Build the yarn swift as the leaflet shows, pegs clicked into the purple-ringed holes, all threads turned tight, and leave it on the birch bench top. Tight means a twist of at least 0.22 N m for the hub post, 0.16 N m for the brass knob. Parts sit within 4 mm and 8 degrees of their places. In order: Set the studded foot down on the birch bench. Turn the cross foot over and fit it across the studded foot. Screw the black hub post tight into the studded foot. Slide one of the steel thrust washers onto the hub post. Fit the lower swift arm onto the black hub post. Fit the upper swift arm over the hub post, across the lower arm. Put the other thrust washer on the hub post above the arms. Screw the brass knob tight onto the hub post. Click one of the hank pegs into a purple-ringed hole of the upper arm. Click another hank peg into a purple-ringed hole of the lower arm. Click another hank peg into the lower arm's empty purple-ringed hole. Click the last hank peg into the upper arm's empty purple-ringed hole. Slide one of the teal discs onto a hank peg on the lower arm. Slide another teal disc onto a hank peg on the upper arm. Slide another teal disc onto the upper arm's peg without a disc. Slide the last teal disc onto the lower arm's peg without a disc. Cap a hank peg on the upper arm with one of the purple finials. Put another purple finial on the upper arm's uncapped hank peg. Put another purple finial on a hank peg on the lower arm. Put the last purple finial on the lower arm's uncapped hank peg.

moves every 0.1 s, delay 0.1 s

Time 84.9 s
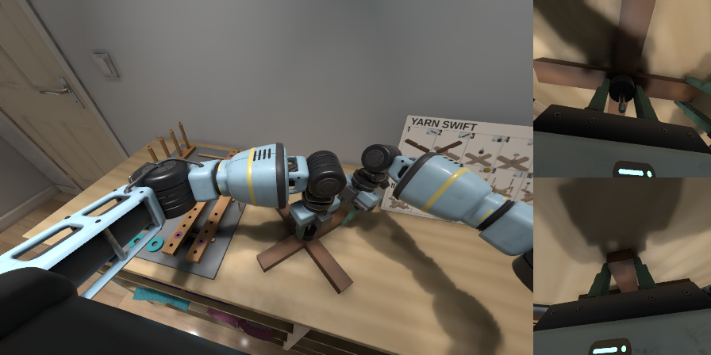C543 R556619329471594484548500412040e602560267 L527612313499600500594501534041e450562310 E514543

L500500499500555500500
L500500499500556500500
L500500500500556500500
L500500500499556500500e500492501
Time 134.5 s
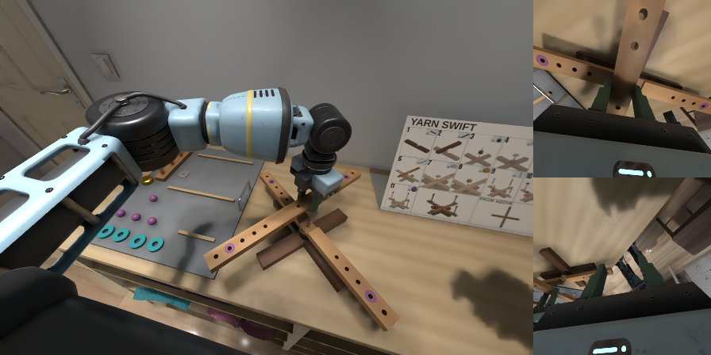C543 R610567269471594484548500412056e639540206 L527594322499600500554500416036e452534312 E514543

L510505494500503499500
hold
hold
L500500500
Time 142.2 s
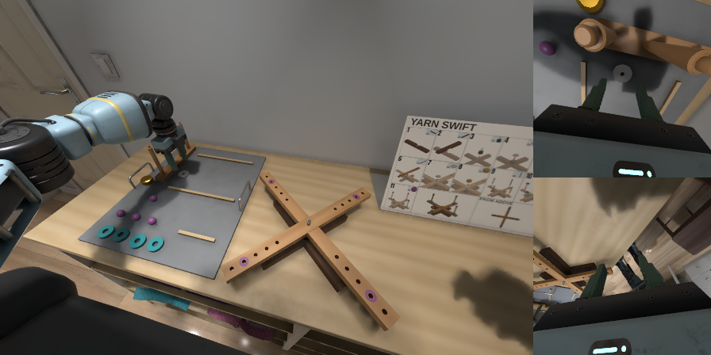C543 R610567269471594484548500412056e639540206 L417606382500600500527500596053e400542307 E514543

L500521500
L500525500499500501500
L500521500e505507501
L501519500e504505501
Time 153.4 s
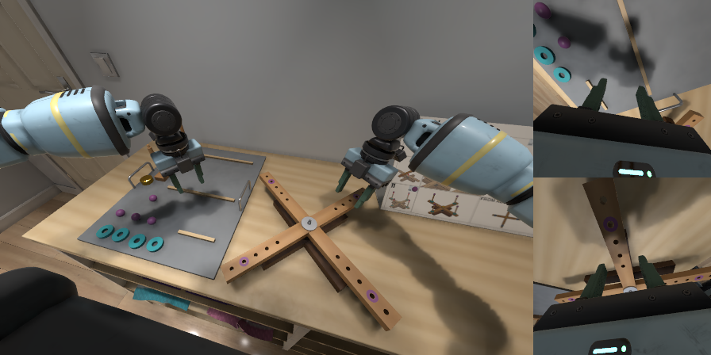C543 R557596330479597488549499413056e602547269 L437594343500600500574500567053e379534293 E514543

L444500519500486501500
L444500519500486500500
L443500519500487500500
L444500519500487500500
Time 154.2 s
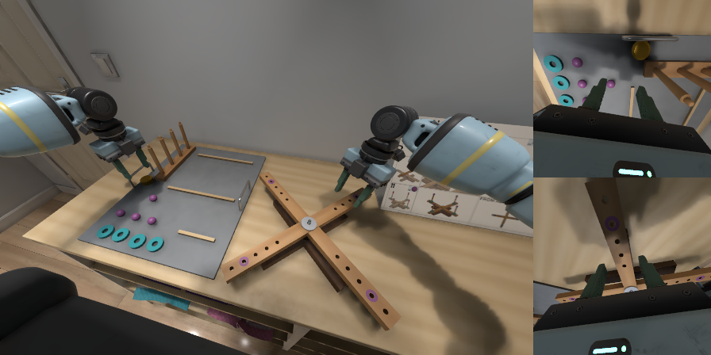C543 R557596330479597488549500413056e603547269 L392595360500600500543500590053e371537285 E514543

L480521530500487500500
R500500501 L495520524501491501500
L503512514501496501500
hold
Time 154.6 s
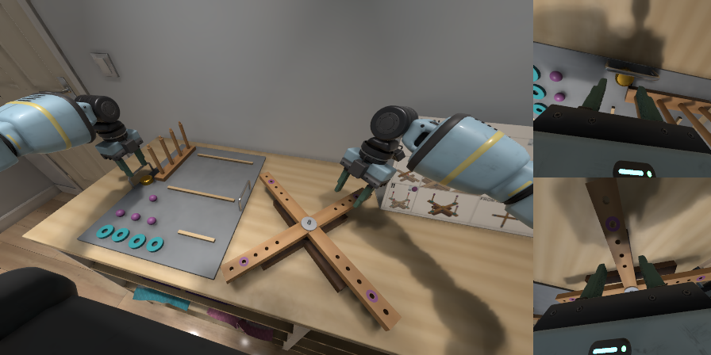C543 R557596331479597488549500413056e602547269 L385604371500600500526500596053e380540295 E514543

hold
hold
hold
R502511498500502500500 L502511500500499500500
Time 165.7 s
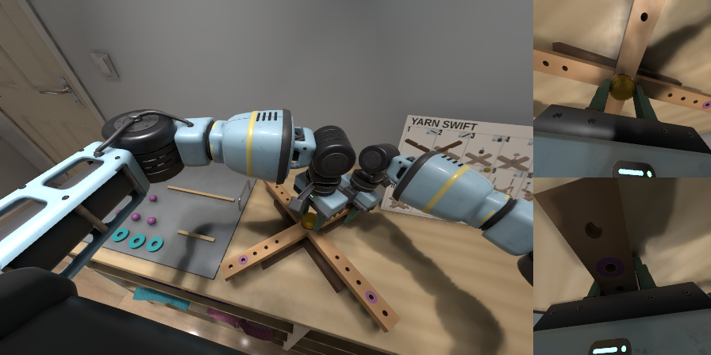C543 R558619330479597489546500411040e602558267 L527599314500600500455500589040e450540313 E514543

L499502499500521500500
Le499498500
hold
hold
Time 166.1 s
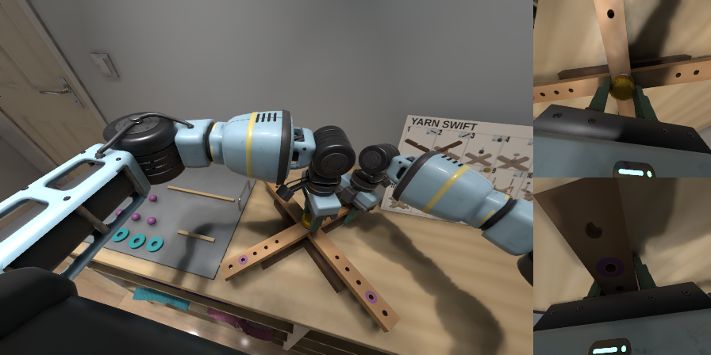C543 R558619330479597489546500411040e602558267 L527599314500600500488500599040e450540313 E514543

L499503500500500500510
hold
hold
hold
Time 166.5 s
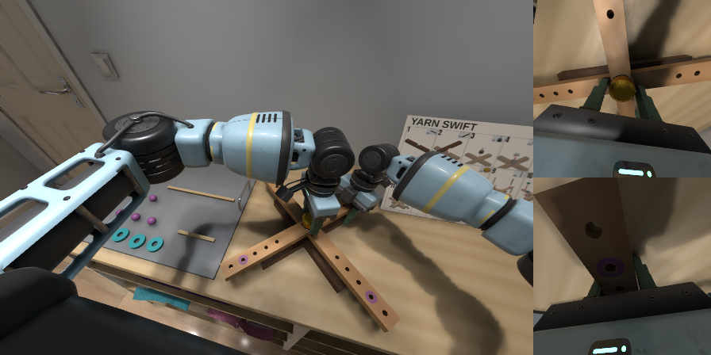C543 R558619330479597489546500411040e602558267 L527600314500600500488500599050e450540313 E514543

L500500500500496500500
L500500500500477500500
L500500500500457500500
L500500499500447500500e500498500
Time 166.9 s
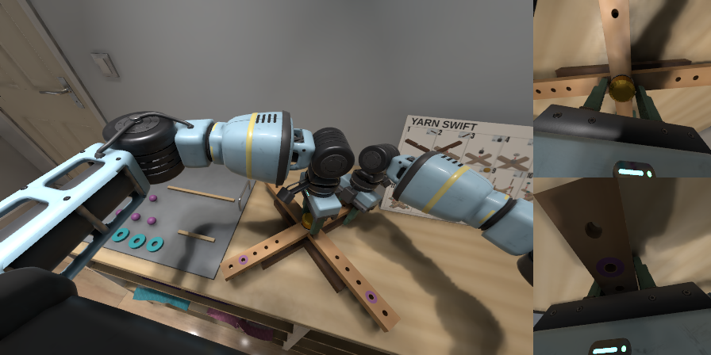C543 R558619330479597489546500411040e602558267 L527600314500600500474500597050e450541313 E514543

L500500500500444500500
L500500500500444500500e500498500
L500500500500444500500
L500500500500444500500e500498500
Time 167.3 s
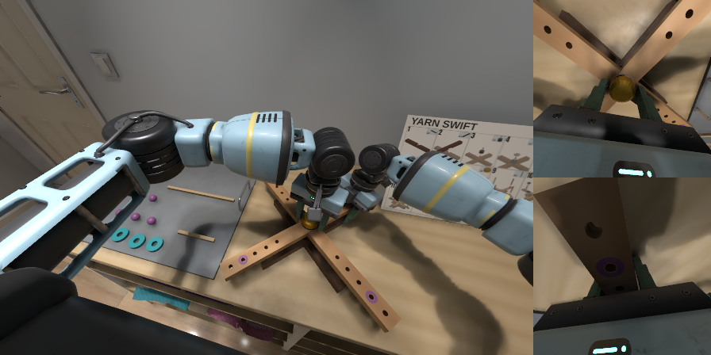C543 R558619330479597489546500411040e603558267 L527600314500600500408500539050e450540313 E514543

L500500500500444499500
L500500500500444499500e499496500
L500499500499444500500
L500499500499444500500
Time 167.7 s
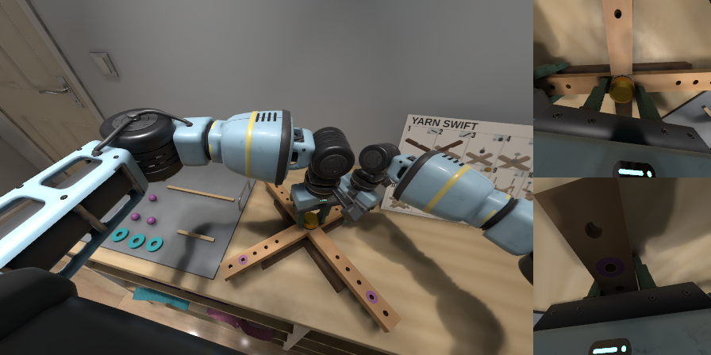C543 R558619329479597489546500411040e603558267 L527600314500600500406500467050e450539313 E514543

L500501500500444500500e501497499
L500500500500444500500
L500500500500445500500
L499502499499444500500e501498500
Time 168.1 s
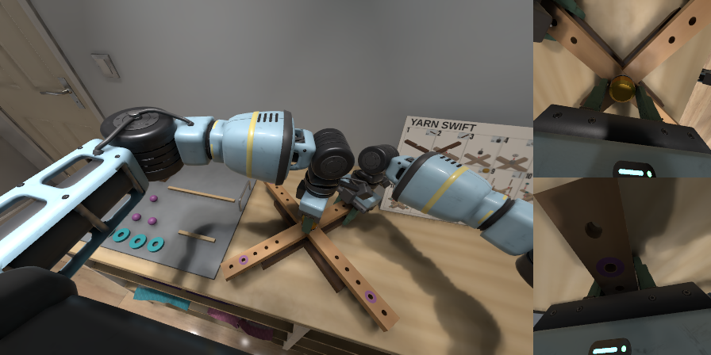C543 R558620330479597489546500411040e602559267 L527601314500600500470500405050e450540313 E514543

L500500500500444500500
L500499500500444500500
L500500500499444500500e500498500
L500500500499444499500
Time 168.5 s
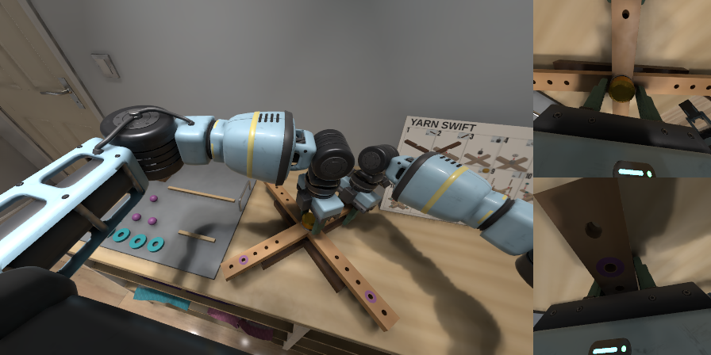C543 R558620330479597489546500411040e602559267 L527601314500600500551500414050e451538313 E514543

L500500500500445500500
L500499500500445500500e499496500
L500500500500444500500
L499500500500444500500e499496500
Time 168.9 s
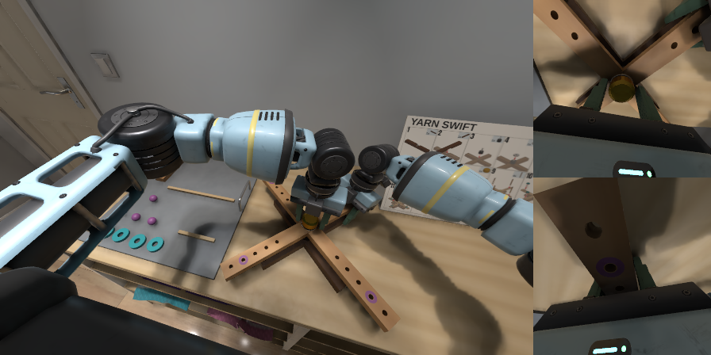C543 R558619330479597489546500411040e602558267 L527600314500600500595500469050e451536312 E514543

L500499500500444500500
L500500500500444500500e500495499
L500500500500444499500
L500500500500445499500
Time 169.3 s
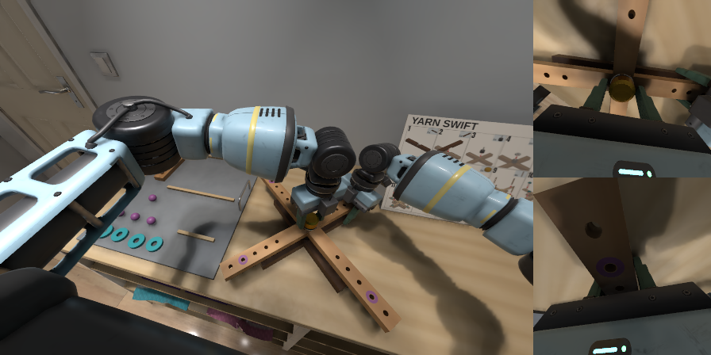C543 R558619330479597489546500411040e602558267 L527600314500600500582500558050e451534312 E514543

L500501499499447500500e502495499
L500500500500463500500
L500499500500480500500
L499499499
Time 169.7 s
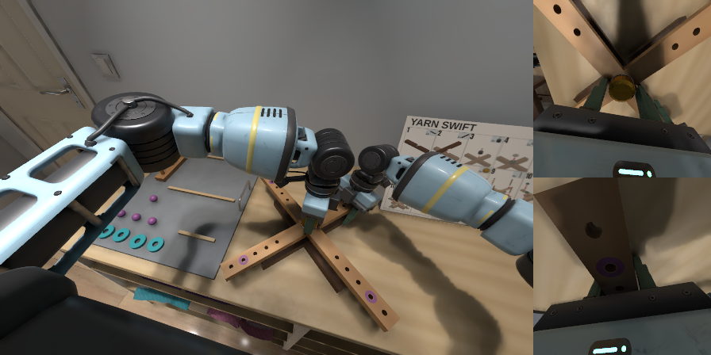C543 R558620330479597489546500411040e602559267 L527601314500600500531500595050e451533312 E514543

L500498500500498500500
L500498500
hold
L500500500500500500495
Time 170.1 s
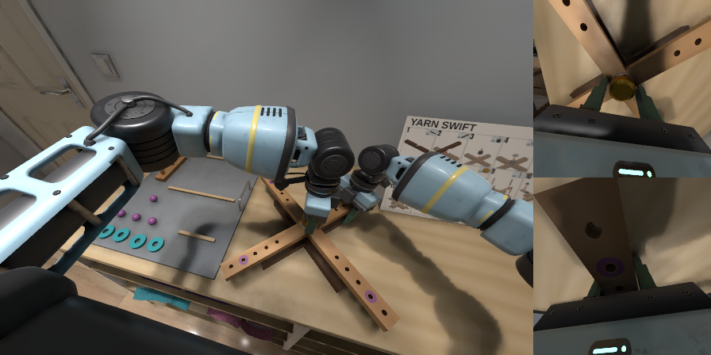C543 R558620330479597489546500411040e602559267 L527600314500600500527500596050e451533312 E514543

hold
L500500500500500500495
hold
L500500500500500500495
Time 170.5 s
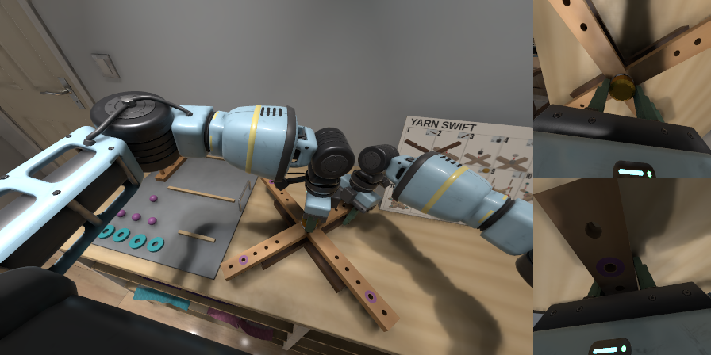C543 R558620330479597489546500411040e602559267 L527600314500600500527500596041e451533312 E514543

hold
L500500500500504500500
L500500500500523500500
L500500500500544500500
L500500500500554500500e498504501
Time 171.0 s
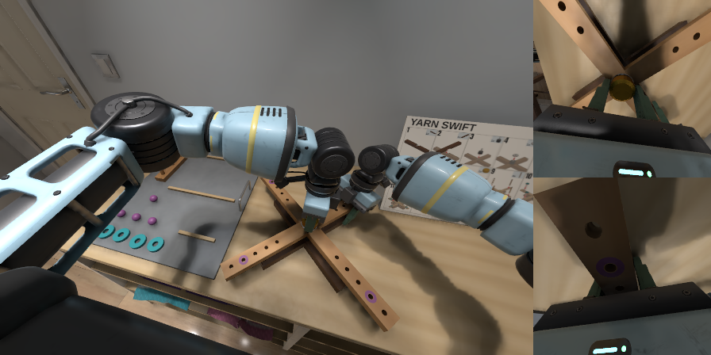C543 R558620330479597489546500411040e602559267 L527600314500600500540500592041e451534312 E514543

L500500500500556500500
L500500500500556500500e500501500
L500500500500555500500
L500500500501556500500
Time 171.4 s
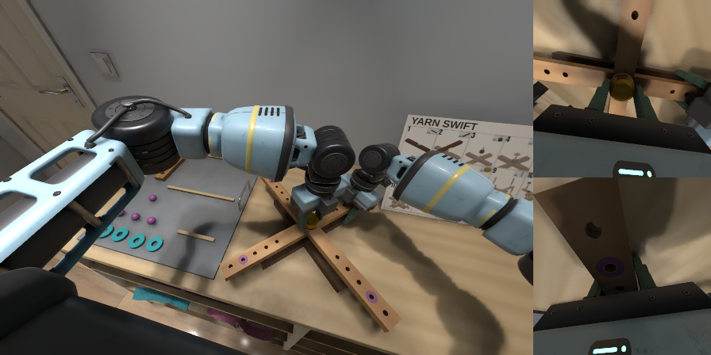C543 R558619330479597489546500411040e602558267 L527600314500600499597500524041e450535312 E514543

L500500500501556500500
L500500500500556500500e500501500
L500500500500556500500
L500500500501556500500
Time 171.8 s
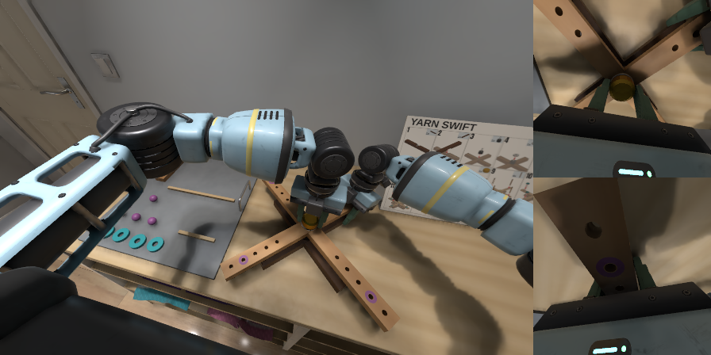C543 R558620330479597489546500411040e602559267 L527600314500600499589500454041e450537313 E514543

L500500500500555500500
L500500500500556500500e501500500
L501500500501556500500
L501500500501556500500
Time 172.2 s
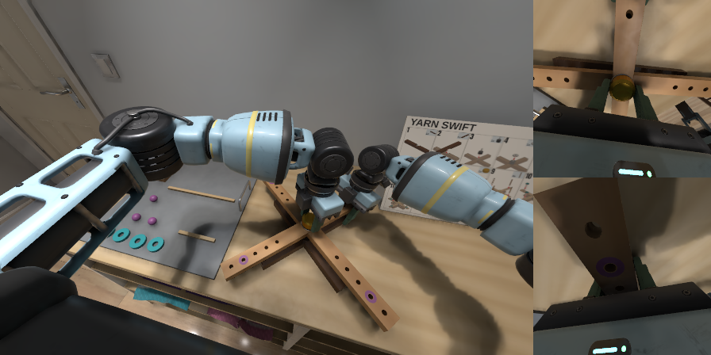C543 R558620330479597489546500411040e602559267 L527600314500600499525499403041e450538313 E514543

L500500500501555500500
L500500500501556500500e500500500
L500500500501556500500
L501500500501556500500
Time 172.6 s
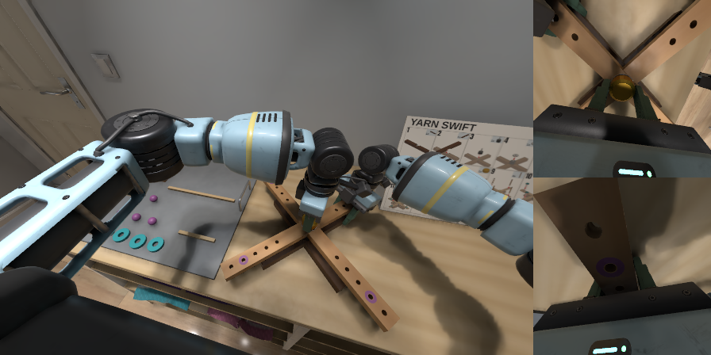C543 R558620330479597489546500411040e602559267 L527601314500600499446499416041e450539313 E514543

L501500500501556500500
L500500500500556500500e499499500
L500500499500556499500
L500500499500556499500
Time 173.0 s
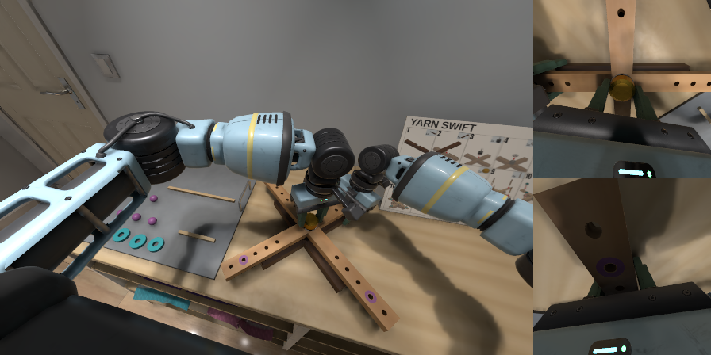C543 R558620330479597489546500411040e602559267 L527601314499600499401499483041e450540313 E514543

L500500500500556500500
L500500500500556500500e500500500
L500500500500556500500
L500500500500556500500
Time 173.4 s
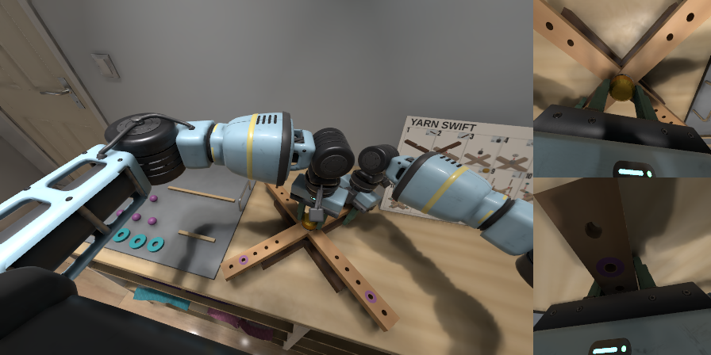C543 R558620330479597489546500411040e602559267 L527601314500600500428500570041e450541313 E514543

L500500500500552500500e499500500
L500500500500537500500
L500500500500521500500
L500500500500509500500
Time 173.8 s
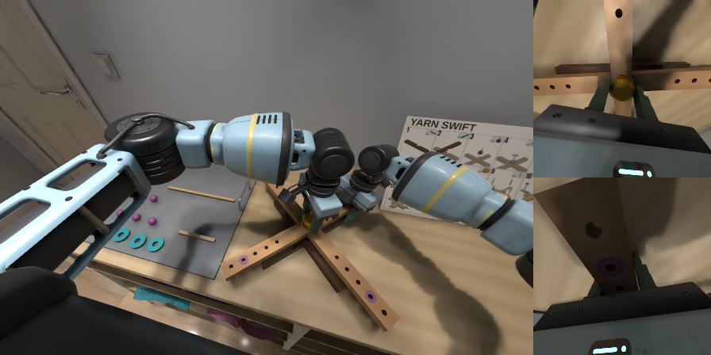C543 R558620330479597489546500411040e602559267 L527601314500600499481500598041e450541313 E514543

hold
hold
L500500500500500500510
L500500500500500500509
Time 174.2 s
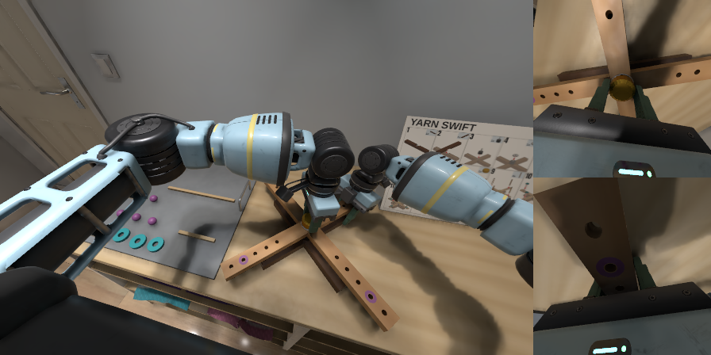C543 R558620330479597489546500411040e602559267 L527601314500600499489500599041e450541313 E514543

hold
hold
L500500500500496500500
L500500500500477499500
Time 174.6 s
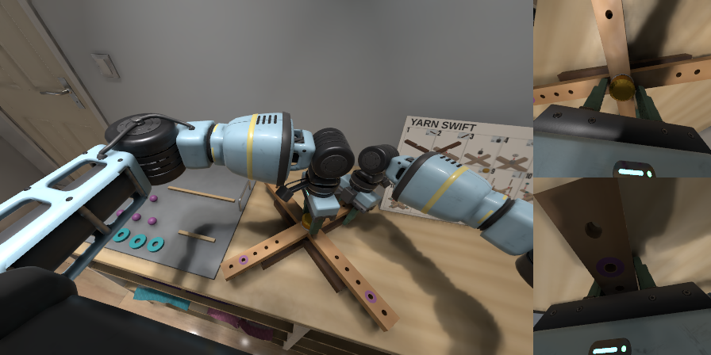C543 R558620330479597489546500411040e602559267 L527601314500600499489500599050e450541313 E514543

L500500500500456499500e499499501
L500500500500446500500
L500499499500445500500e501497500
L500499500500444500500
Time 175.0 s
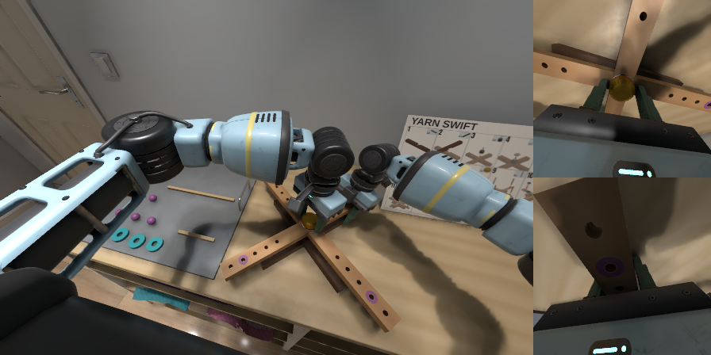C543 R558619330479597489546500411040e603558267 L527600314500600500432500573050e450540313 E514543

L499500500499444500500e500498500
L500501500499444500500
L500500500500445500500
L500500500500444500500e500498500
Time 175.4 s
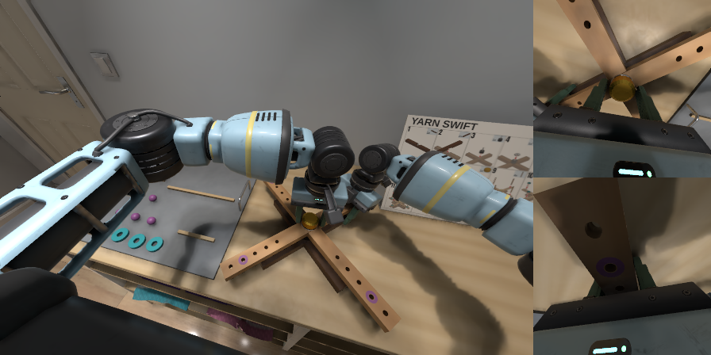C543 R558619330479597489546500411040e603558267 L527600314500600499400500499050e450540313 E514543

L500500500500444500500
L500500500500444500500e501495499
L500500500500444500500
L500500500499445500500
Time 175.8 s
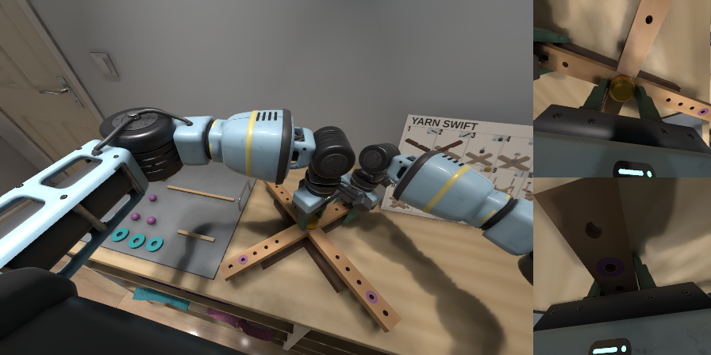C543 R558619330479597489546500411040e602558267 L527600314500600500426500432050e450539313 E514543

L500501499499445500500e500499500
L500499500500445500500
L500499500500444500500
L500500500500444500500e500498500
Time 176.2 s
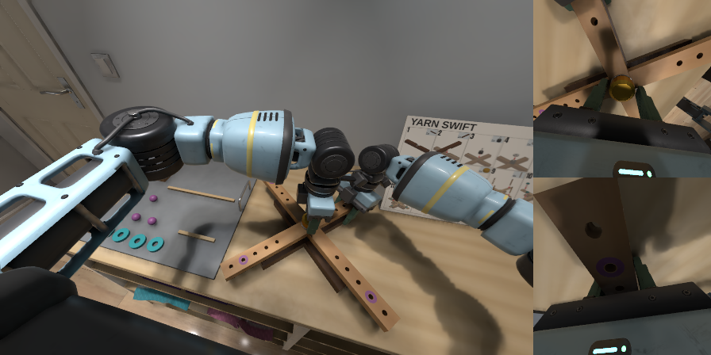C543 R558620330479597489546500411040e602558267 L527600314500600500500500400050e450538313 E514543

L500500500500444500500
L500500499500444500500e499496500
L500500500500444499500
L500500500500445499500e499496500
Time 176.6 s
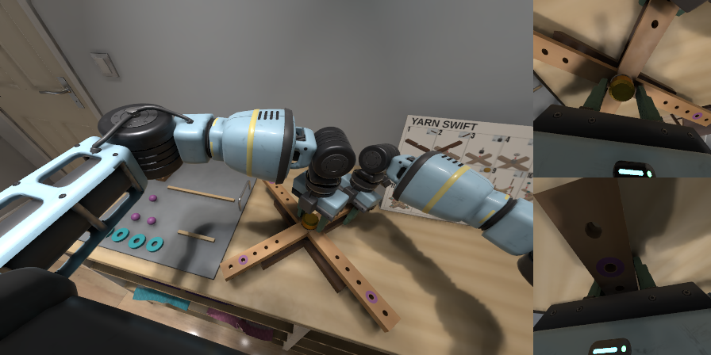C543 R558619330479597489546500411040e603558267 L527600314500600500574500433050e450537312 E514543

L500500500499445500500
L500500500499444500500e501496499
L500500500500444500500
L500500500500445500500
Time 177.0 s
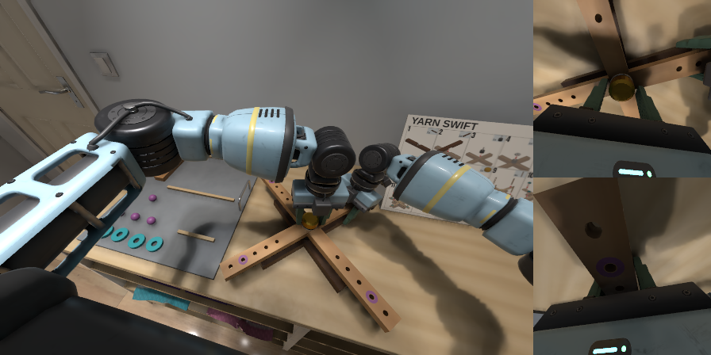C543 R558619330479597489546500411040e602558267 L527600314500600500598500519050e451536312 E514543

L499501499499444500500e499497500
L500499500500444499500
L500499500500447500500
L500500500500462500500e502494499
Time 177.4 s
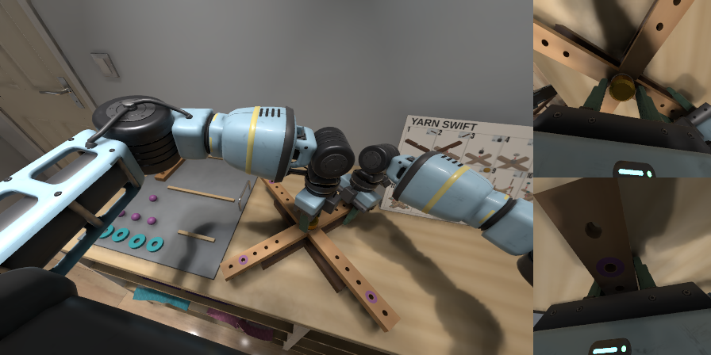C543 R558619330479597489546500411040e602558267 L527600314500600500561500579050e451534312 E514543

L500500500500478500500
L500500500500491500500
hold
L500500500500500500500
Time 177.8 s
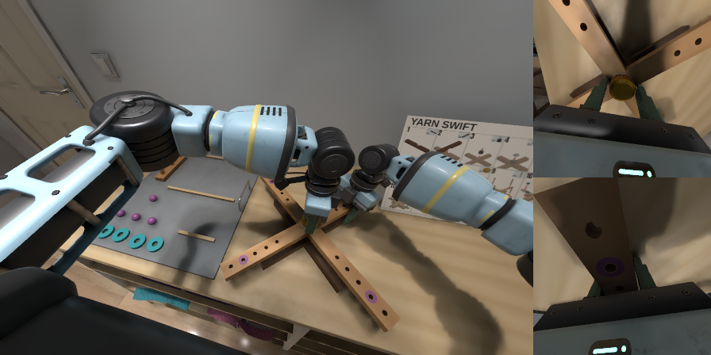C543 R558619330479597489546500411040e602558267 L527600314500600500526501597050e451533312 E514543

L500500500500500500495
hold
L500500500500500500495
hold
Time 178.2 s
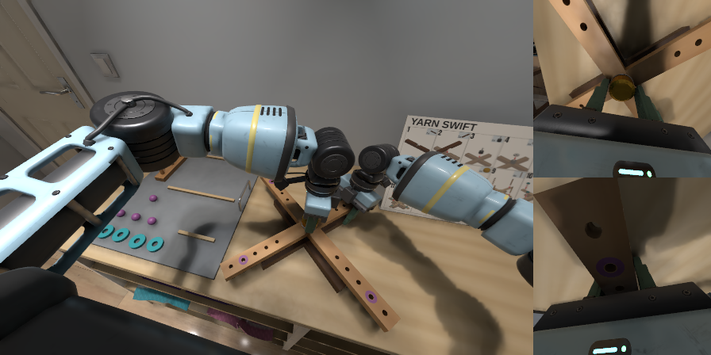C543 R558619330479597489546500411040e602558267 L527600314500600499526501597042e451533312 E514543

L500500500500500500495
hold
L500500500500504500495
L500500500500523500500
L500500500500544500500
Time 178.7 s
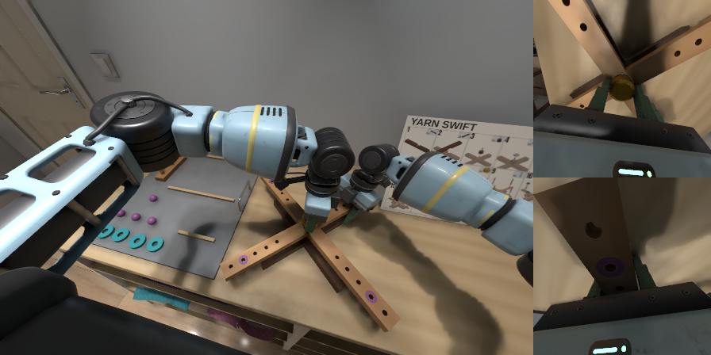C543 R558619330479597489546500411040e602558267 L527600314500600499532501595041e451534312 E514543

L500500500500554500500
L500500500501556500500e500501500
L500500500500556500500
L500500500500556500500
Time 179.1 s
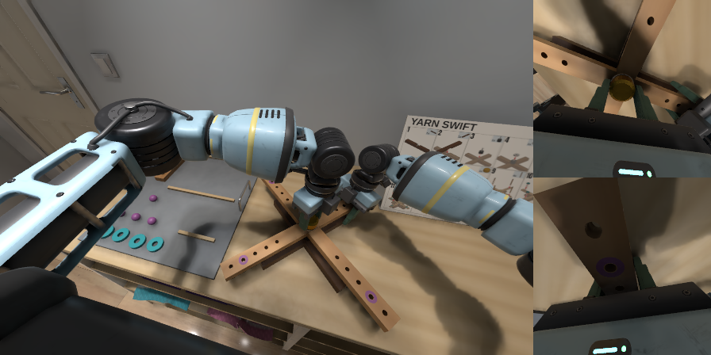C543 R558620330479597489546500411040e602559267 L527601314500600500590500544041e451536312 E514543

L500500500500556499500e499503501
L500500500500556500500
L500500500500556500500
L500500500500556500500e499502500
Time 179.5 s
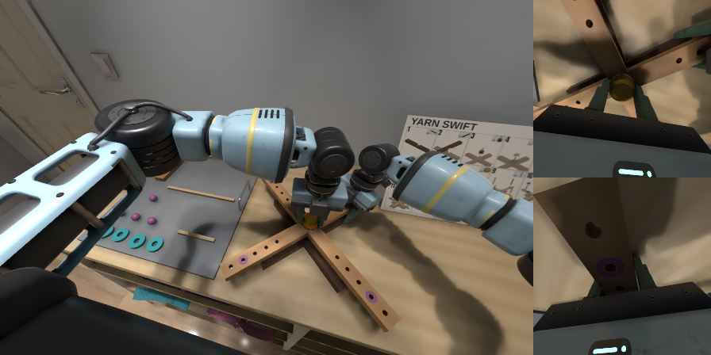C543 R558619330479597489546500411040e602558267 L527600314500600499593500464041e450537312 E514543

L500500500501556500500
L500500500500556500500
L500500500500556500500e500501500
L500500500500555500500
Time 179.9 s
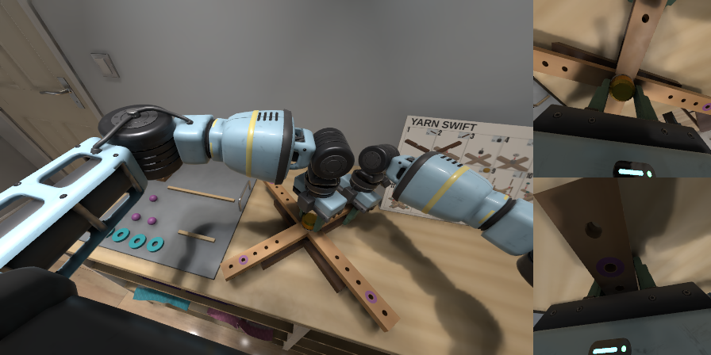C543 R558619330479597489546500411040e602558267 L527600314500600500545500411041e450538313 E514543

L500500500500556500500
L500500500501556500500
L500500500501556500500e500499500
L500500500500556500500
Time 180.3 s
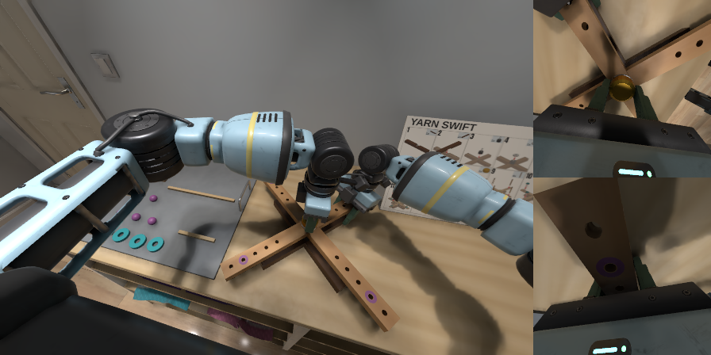C543 R558620330479597489546500411040e602559267 L527601314500600499456499410041e450539313 E514543

L500500500501556500500
L500500500501556500500
L500500500500556500500e500499500
L500500500500556499500
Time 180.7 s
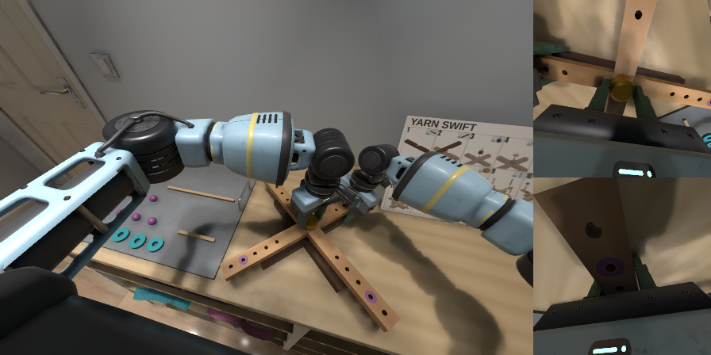C543 R558620330479597489546500411040e602559267 L527601314499600500404499472041e450540313 E514543

L500500500500556500500
L500500500500556500500
L500500500500556499500e499500500
L500500500500556500500
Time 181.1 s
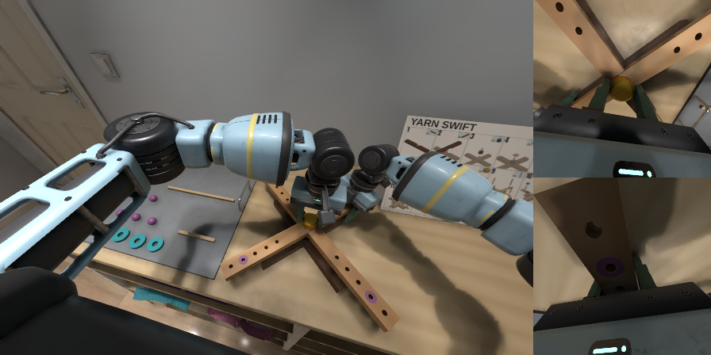C543 R558619330479597489546500411040e602558267 L527601314500600500410500543041e450541313 E514543

L500500500500556500500
L500500500500553500500e499502501
L500500500500538500500
L500500500500521500500
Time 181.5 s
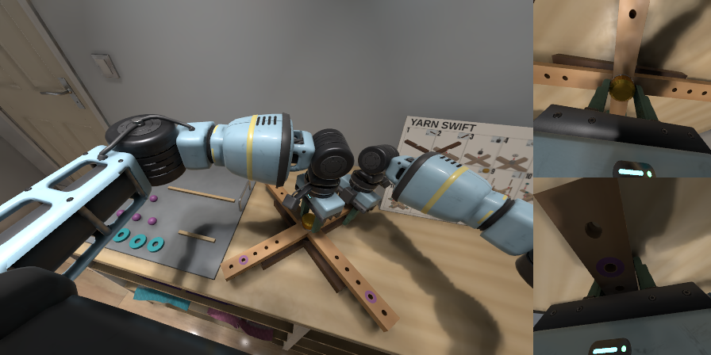C543 R558619330479597489546500411040e603558267 L527600314500600499476500597041e450541313 E514543

L500500500500509500500
hold
hold
L500500500500500500510
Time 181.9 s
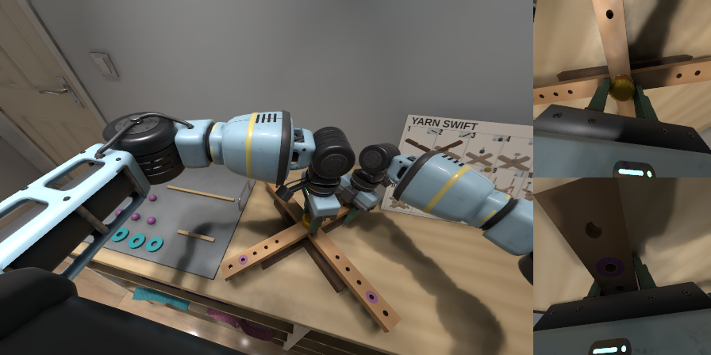C543 R558619330479597489546500411040e603558267 L527600314500600499488500599041e450541313 E514543

L500500500500500500509
hold
hold
L500500500500496500500
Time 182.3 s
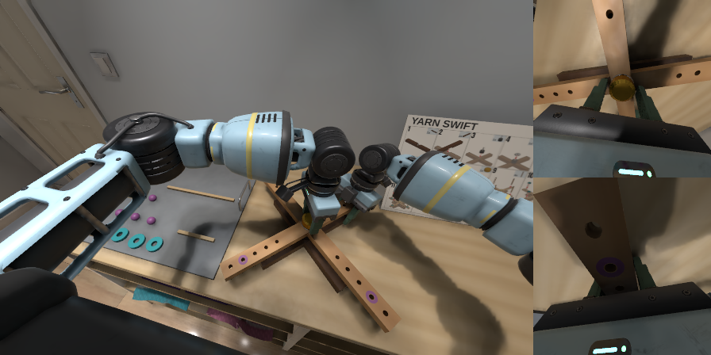C543 R558619330479597489546500411040e603558267 L527600314500600499488500599050e450541313 E514543

L500500500500477500500e499498500
L500500500500456500500
L500500500500446500500e499497499
L500500500500445500500
